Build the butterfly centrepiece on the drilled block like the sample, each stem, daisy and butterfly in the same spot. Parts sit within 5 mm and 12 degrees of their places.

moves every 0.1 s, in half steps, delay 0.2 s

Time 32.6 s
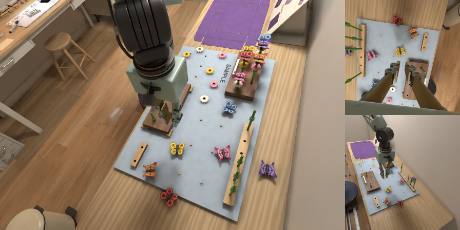C556 R485630327499600501409498540020e463467411

R596488414
R597490416
R597488416
R593488418
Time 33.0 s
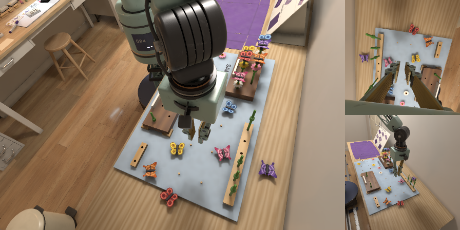C556 R505626310499600502409498540020e474479403

R588494421
R574510434
R559528448
R535538467
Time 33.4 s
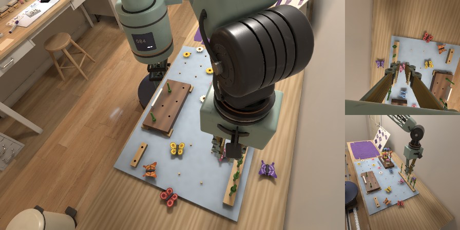C556 R523625294499600502409498540020e484495394

R516540483
R504532496
R504520498
R500510500
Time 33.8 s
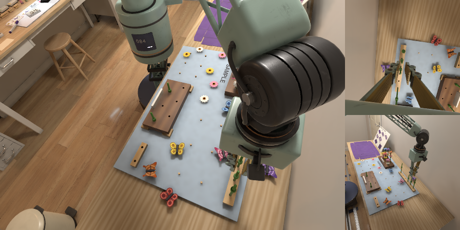C556 R528632289499600501409499540020e487503390

hold
hold
hold
hold
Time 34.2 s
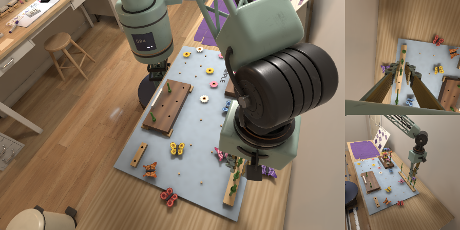C556 R528633290500600500409500540020e487503390

R499510498
R501522497
R501530497
R500530500
R498526501
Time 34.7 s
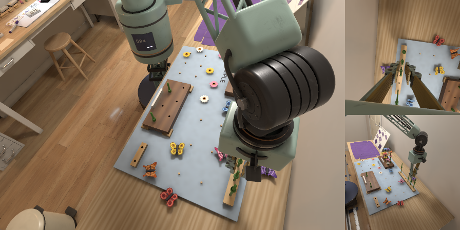C556 R528636289500600500409500540020e487505389

R500526500
R500518500
R500510500
hold
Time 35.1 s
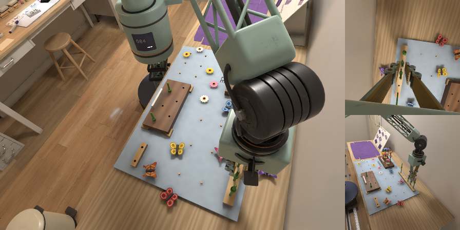C556 R528642289500600500409500540020e488507388

R500502500500500500487
hold
hold
hold
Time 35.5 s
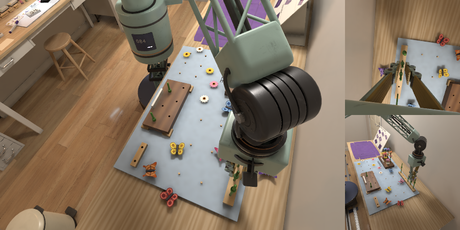C556 R528642289500600500408500540020e488507388

hold
hold
R500498500500500500497
hold
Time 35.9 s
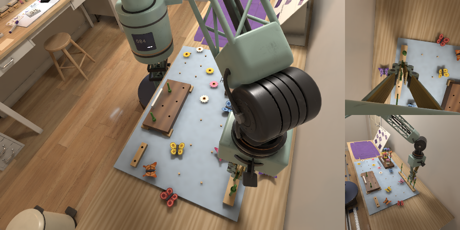C556 R528642289500600500408500540007e488507388

R500500500
hold
hold
R500484500
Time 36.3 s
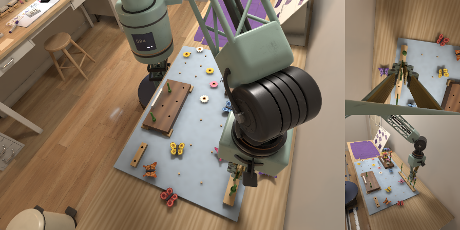C556 R528642289500600500408500540006e488507388

R500466500
R500442500
R496432506
R476442532
